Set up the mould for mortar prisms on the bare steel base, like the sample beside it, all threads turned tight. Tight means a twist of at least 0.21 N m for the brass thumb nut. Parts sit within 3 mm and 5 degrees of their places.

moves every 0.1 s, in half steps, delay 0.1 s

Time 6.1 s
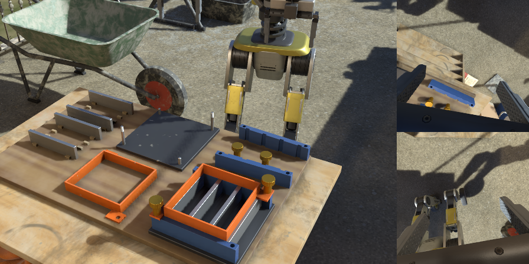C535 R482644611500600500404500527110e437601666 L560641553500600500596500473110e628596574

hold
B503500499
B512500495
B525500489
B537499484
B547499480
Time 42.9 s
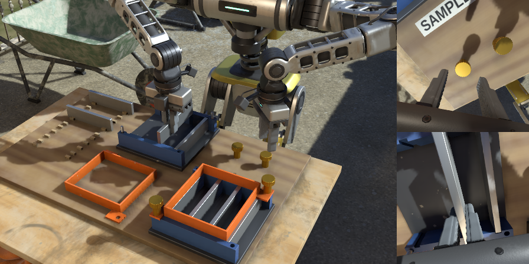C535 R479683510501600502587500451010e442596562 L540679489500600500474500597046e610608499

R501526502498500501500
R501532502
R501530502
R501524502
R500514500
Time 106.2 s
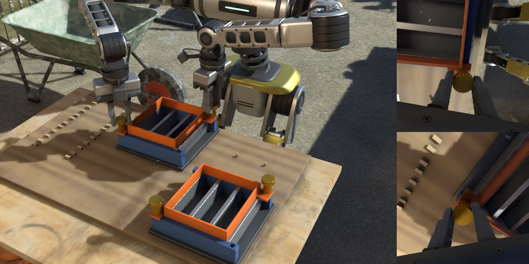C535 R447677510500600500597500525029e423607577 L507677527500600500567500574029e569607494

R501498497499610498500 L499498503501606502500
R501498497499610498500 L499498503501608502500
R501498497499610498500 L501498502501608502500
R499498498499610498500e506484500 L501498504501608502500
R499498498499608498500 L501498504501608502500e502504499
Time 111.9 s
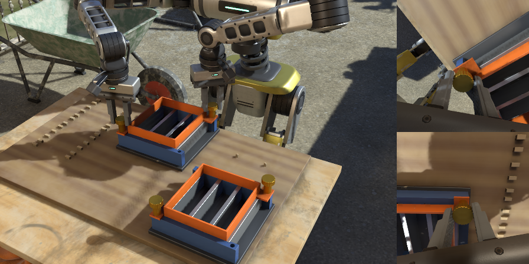C535 R447677510501600500403501525029e421614578 L507677527500600500403500476029e568597498

R500500500500604500500 L500500500500600500500
R500500500500604500500 L500500500500602500500e502512495
R502500499500604500500 L500500500500602500500
R502500499500606500500e504488499 L500500500500602500500
R502500499499606498500 L500500500500602500500
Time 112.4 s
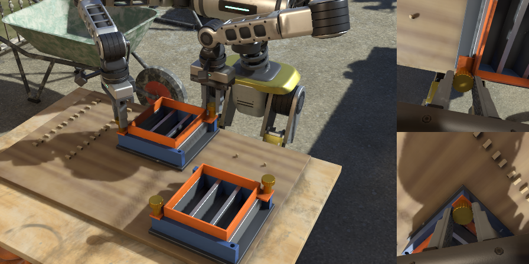C535 R447677510500600500460500592029e421612578 L507677527500600500419500559029e569600496

R502500499499604498500 L500500500500602500500
R502500499499604498500 L498500501500602500500
R502500499499606498500e504488499 L498500501501602502500e501508497
R501500497499606498500 L499500503501602502500
R501500497499606498500 L499500503501602502500
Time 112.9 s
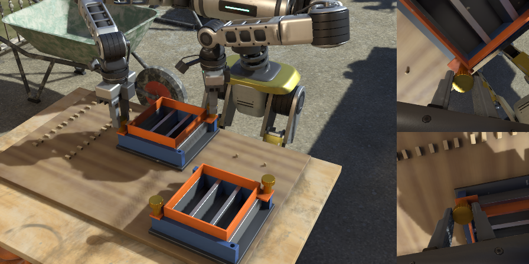C535 R447677510500600500554500584029e422609577 L507677527500600500501500600029e569605495

R501500497499604498500 L499500503501602502500
R501498497499604498500 L499498503501602502500
R501498497499606498500e506486498 L499498503501602502500
R501498497499606498500 L499498503501602502500
R501498497499606498500 L499498503501602502500e503508497
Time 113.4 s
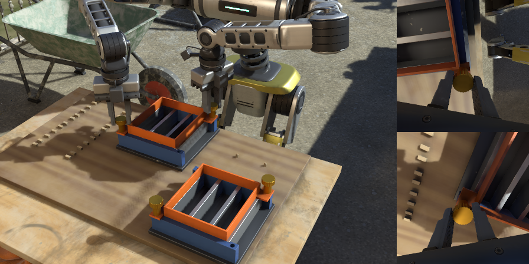C535 R447677510500600500600500501029e423607577 L507677527501600500582499557029e569608494

R501498497499606498500 L499498503501602502500
R499498498499606498500 L500498504501602502500
R499498498499604498500 L501498504501602502500e504506499
R499498498499604498500 L501498504503602501500
R499498498497606499500 L501498504503602501500
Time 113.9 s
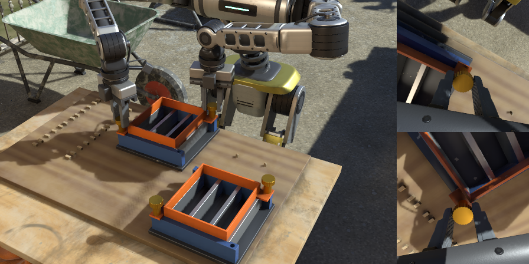C535 R447677510500600500557500418029e424604577 L507677527500600500594499466029e569611493

R499498498498606501500e508482499 L501498504503602501500
R499498498500606500500 L501498504503602501500
R499498498500606500500 L501498504503602501500e504504499
R499498498500600500500 L501498502501596502500
R499498498500564500500 L501498502500562500500
